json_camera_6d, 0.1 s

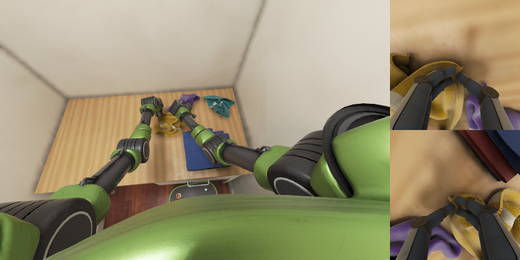R -61 -78 1022, 0 44 90, -55 75 -37, 0, tips 0 -8 144, 12 8 146, -12 7 146. L -253 -118 1043, -1 44 90, 12 -89 43, 0, tips 0 9 145, 12 -6 146, -12 -8 147. Base. Head -12 64. Camera 1742, 0 -44 -90
{"right": {"position": [-0.061, -0.078, 1.022], "rotation": [0.836, 0.493, -0.238, -0.548, 0.752, -0.367], "gripper": 0.000, "thumb": [0.000, -0.008, 0.144], "index": [0.012, 0.008, 0.146], "middle": [-0.012, 0.007, 0.146]}, "left": {"position": [-0.253, -0.118, 1.043], "rotation": [-0.992, -0.115, 0.048, 0.125, -0.893, 0.433], "gripper": 0.000, "thumb": [0.000, 0.009, 0.145], "index": [0.012, -0.006, 0.146], "middle": [-0.012, -0.008, 0.147]}, "base": [0.000, 0.000, 0.000], "head": [-0.211, 1.116]}

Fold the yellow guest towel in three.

{"right": {"position": [-0.063, -0.093, 0.982], "rotation": [0.875, 0.438, -0.206, -0.484, 0.789, -0.378], "gripper": 0.000, "thumb": [0.000, 0.020, 0.127], "index": [0.012, -0.015, 0.135], "middle": [-0.012, -0.015, 0.135]}, "left": {"position": [-0.257, -0.126, 0.998], "rotation": [-0.991, -0.123, 0.053, 0.134, -0.893, 0.430], "gripper": 0.000, "thumb": [0.000, -0.021, 0.126], "index": [0.012, 0.017, 0.134], "middle": [-0.012, 0.017, 0.133]}, "base": [0.000, 0.000, 0.000], "head": [-0.210, 1.116]}
